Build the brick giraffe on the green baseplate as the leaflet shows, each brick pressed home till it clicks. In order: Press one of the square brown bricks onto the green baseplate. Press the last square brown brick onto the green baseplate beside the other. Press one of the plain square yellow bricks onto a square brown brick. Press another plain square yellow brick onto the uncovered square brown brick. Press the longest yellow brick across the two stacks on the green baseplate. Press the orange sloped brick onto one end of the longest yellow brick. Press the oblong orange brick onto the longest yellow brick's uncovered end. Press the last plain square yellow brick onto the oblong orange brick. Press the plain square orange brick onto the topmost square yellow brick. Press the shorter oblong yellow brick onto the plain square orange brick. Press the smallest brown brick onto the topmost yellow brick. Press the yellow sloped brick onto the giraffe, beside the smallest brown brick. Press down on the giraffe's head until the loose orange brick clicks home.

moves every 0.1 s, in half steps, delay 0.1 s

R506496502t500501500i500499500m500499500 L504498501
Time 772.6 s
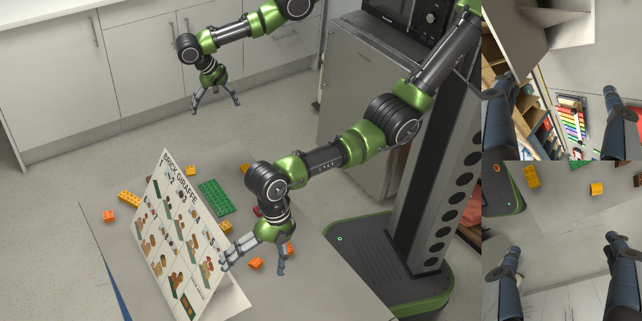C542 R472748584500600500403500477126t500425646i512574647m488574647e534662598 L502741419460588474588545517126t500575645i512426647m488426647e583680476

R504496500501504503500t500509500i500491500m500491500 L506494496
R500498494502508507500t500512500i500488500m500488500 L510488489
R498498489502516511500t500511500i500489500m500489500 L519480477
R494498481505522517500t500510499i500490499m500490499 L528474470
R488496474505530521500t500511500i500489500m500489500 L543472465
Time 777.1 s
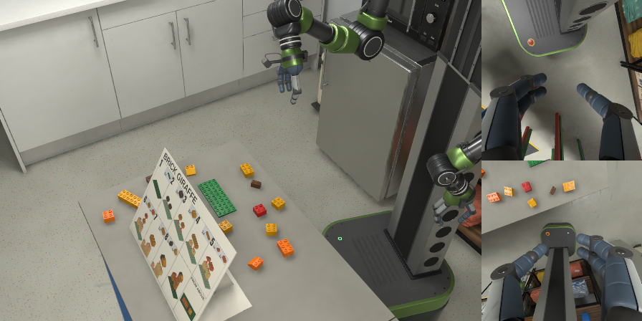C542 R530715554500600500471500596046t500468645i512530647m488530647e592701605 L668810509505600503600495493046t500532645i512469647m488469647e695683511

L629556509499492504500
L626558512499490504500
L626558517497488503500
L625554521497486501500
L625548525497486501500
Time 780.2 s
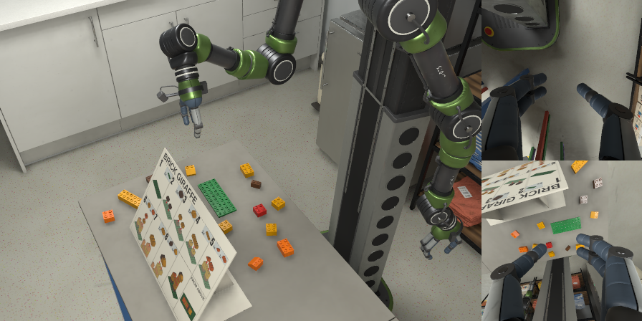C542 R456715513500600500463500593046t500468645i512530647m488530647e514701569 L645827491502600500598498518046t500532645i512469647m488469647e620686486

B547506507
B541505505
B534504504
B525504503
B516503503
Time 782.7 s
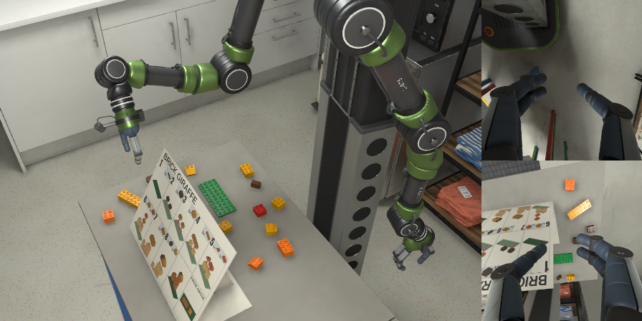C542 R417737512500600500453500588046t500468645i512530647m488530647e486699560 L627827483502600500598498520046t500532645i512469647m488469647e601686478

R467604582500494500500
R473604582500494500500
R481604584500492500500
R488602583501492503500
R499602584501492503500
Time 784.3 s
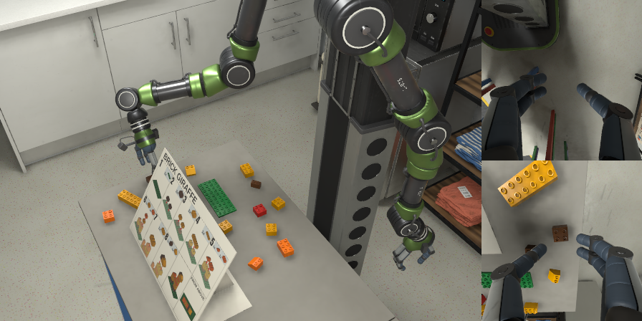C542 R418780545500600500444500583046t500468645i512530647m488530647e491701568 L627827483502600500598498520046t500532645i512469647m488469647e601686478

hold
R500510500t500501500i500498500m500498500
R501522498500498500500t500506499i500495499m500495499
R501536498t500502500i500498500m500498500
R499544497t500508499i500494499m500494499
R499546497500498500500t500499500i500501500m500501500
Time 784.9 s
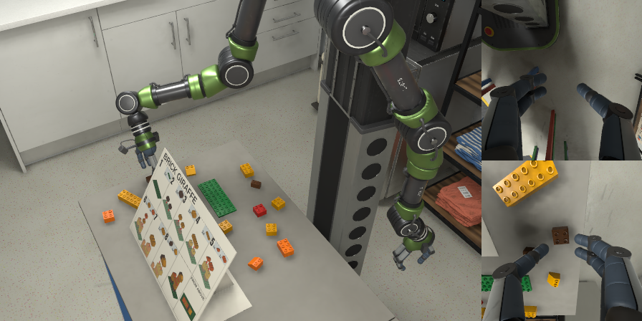C542 R418785545500600500444500583038t500472645i512527646m488527646e489701568 L627827483502600500598498520046t500532645i512469647m488469647e601686478

R501542498
R500534500t500497501
R502528501t500503501i500496501m500496501
R500518500t500505501i500497501m500497501
Rt500507498i500494499m500494499
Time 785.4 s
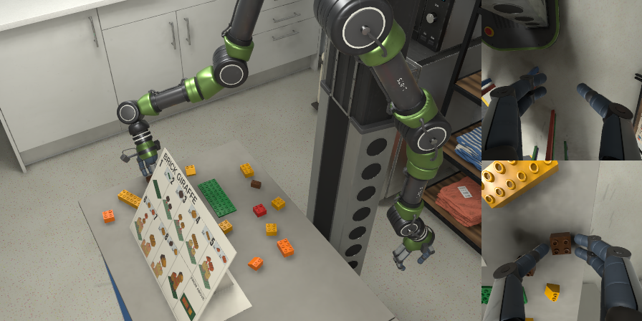C542 R418792545500600500443500582035t500474646i512525647m488525647e486700568 L627827483502600500598498520046t500532645i512469647m488469647e601686478

R500504500t500503500i500497500m500497500
Rt500505500i500495500m500495500
Rt500503500i500497500m500497500
R500498500t500513495i500490497m500490497
R500490500t500523489i500483493m500483493
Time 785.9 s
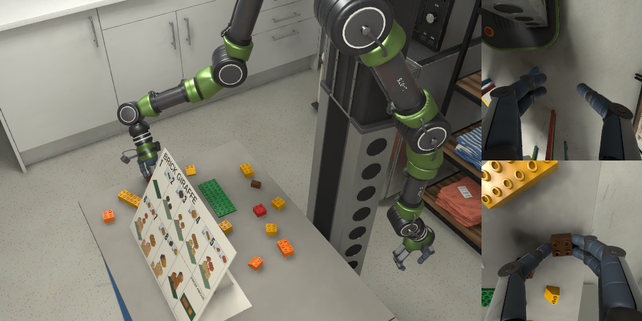C542 R418792545500600500443500582027t500478645i512522647m488522647e486700568 L627827483502600500598498520046t500532645i512469647m488469647e601686478

R504478500t500524488i500481492m500481492
R522466495500502500500t500524489i500478492m500478492
R546460492500504500500
R578460487500506500500
R602462483500506500500i500477492
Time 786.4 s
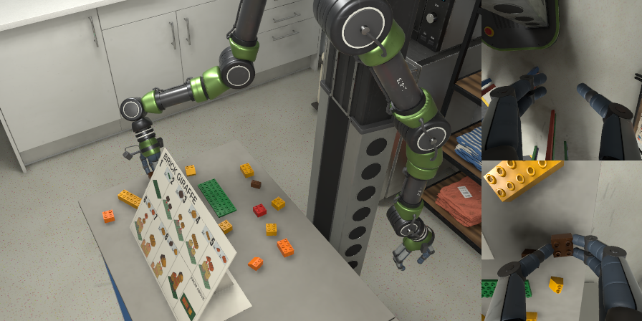C542 R424786543500600500445500583025t500480643i512522646m488522646e496702568 L626827483502600500598498520046t500532645i512469647m488469647e601686478

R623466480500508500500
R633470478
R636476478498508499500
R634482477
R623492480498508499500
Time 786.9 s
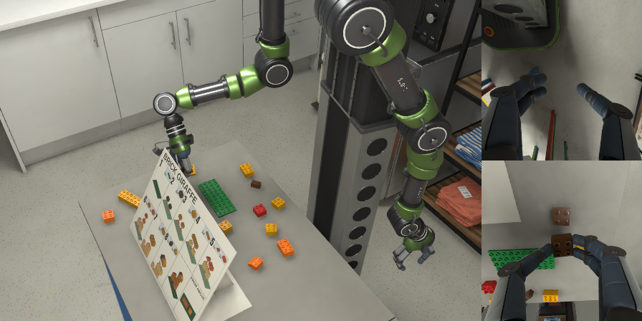C542 R452780539499600500449500586025t500480643i512522646m488522646e524703573 L627827483502600500598498520046t500532645i512469647m488469647e601686478

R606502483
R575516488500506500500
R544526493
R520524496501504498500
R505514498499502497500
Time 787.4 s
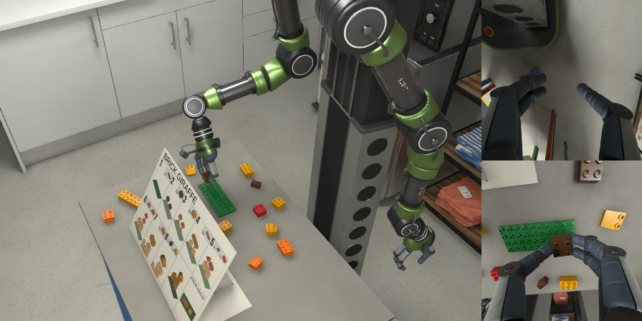C542 R467783536499600500452499588025t500480643i512522646m488522646e536700579 L627827483502600500598498520046t500532645i512469647m488469647e601686478

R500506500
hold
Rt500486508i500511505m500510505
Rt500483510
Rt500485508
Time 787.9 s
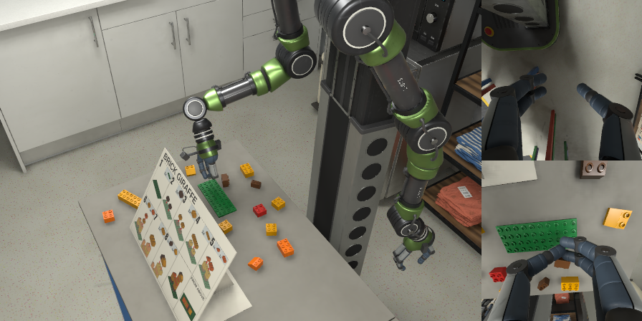C542 R468783536500600500453500588007t500488643i512512645m488512645e536700579 L627827483502600500598498520046t500532645i512469647m488469647e601686478

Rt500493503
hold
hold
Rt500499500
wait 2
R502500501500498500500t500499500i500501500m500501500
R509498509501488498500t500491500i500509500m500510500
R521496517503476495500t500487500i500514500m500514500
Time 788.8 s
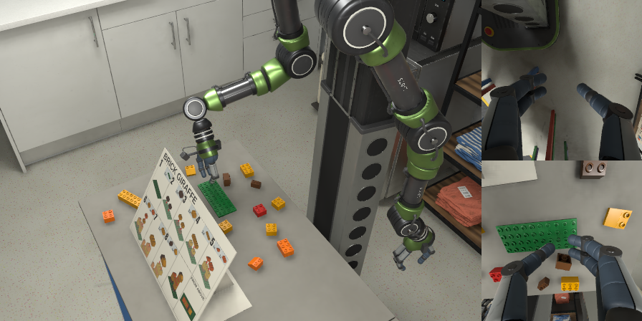C542 R468783536500600500452500588021t500481645i512518646m488518647e536700579 L627827483502600500598498520046t500532645i512469647m488469647e601686478

R533494527506458492500t500488500i500512500
R542492532510444489500
R549492537512432488500
R551492536517422488500
R551492536519418494500
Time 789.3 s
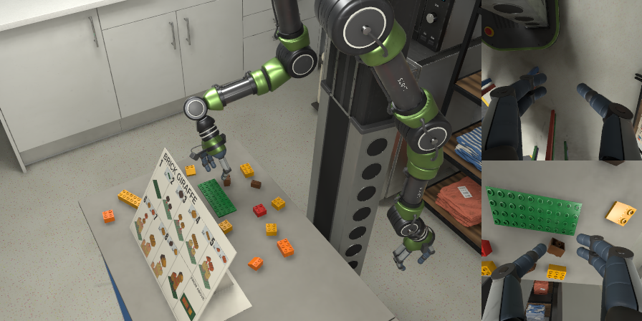C542 R476782543505600506424500565047t500468646i512531647m488531647e536700580 L627827483502600500598498520046t500532645i512469647m488469647e601686478

R549492533518416500500
R545492531516416508500
R540494527514416513500
R536494522514416516500
R531496518514416516500
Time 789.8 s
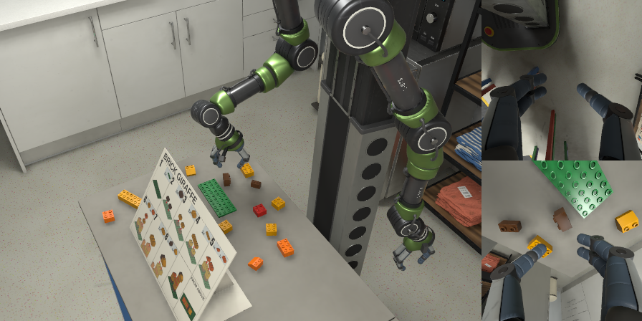C542 R486780550493598519401491508047t500467646i512531647m488531647e537697591 L627827483502600500598498520046t500532645i512469647m488469647e601686478

R524496514514414516500
R521498512514414513500
R514498507514414513500
R512498503515416514500
R507500499514416516500
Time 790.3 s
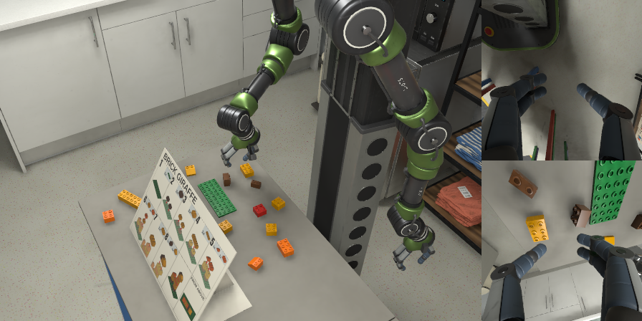C542 R490780552469594517417483447047t500467646i512531647m488531647e528695606 L627827483502600500598498520046t500532645i512469647m488469647e601686478

R502500496514416518500
R496502494514416518500
R488502488514416520500
R483504480516418521500
R477506475516420521500
